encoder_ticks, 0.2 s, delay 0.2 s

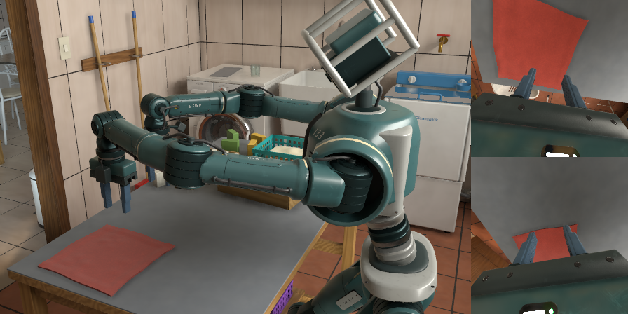R joints 96 5 -88 56 -87 96 155, 562 -16 162, 0 -1 -100, -97 24 -1, 50. L joints 101 20 -98 56 -79 92 -68, 600 161 161, 0 0 -100, -97 23 0, 50. Torso joints 348. Base. Camera 16 1126 693, 26 -90 -35, -96 -27 -1
3145,2101,1049,2680,1062,3140,3809,50,3192,2277,933,2682,1145,3094,1269,50,348,0,0,2048

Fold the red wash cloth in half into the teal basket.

3146,2101,1049,2681,1062,3140,3810,50,3192,2278,933,2683,1145,3094,1270,50,348,8,17,2047
